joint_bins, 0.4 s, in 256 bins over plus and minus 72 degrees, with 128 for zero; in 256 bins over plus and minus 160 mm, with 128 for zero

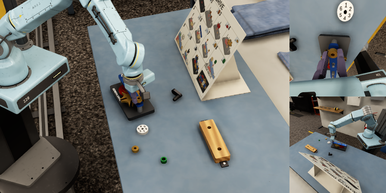R joints -34 54 -47 85 23 71 154, 644 76 81, 1 0 -100, -29 -96 0, 23. Torso joints 536. Camera 1345 -785 1064, -46 60 -66, 83 56 -7

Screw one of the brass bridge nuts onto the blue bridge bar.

128 128 128 128 128 128 128 134 128
